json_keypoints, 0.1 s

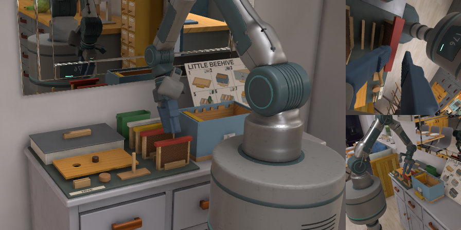R 433 55 145, -46 -1 -89, -89 -1 46, 27. Base. Camera -911 869 748, 81 -48 -33, -50 -86 3
{"arm": {"points": [487.7, 56.1, 251.9, 454.1, 55.4, 134.3, 412.0, 55.1, 155.8]}, "base": [0.0, 0.0, 0.000]}

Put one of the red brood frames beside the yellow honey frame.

{"arm": {"points": [487.4, 55.8, 243.5, 454.0, 55.1, 125.9, 411.9, 54.6, 147.4]}, "base": [0.1, 0.2, 0.000]}
